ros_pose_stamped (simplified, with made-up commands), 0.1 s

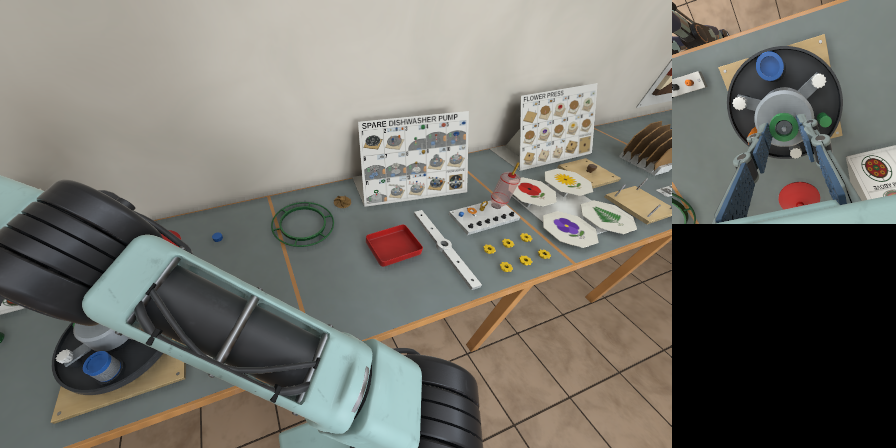R 439 505 182, -1 -1 -100, -1 100 -1, 40. Base. Camera -3 110 728, 67 -22 -71, -31 -95 0
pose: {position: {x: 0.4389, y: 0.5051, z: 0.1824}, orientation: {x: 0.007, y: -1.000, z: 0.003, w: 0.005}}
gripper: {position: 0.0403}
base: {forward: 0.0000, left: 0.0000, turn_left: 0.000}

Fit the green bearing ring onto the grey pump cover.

pose: {position: {x: 0.4389, y: 0.5051, z: 0.1754}, orientation: {x: 0.007, y: -1.000, z: 0.003, w: 0.005}}
gripper: {position: 0.0311}
base: {forward: 0.0000, left: -0.0001, turn_left: 0.000}
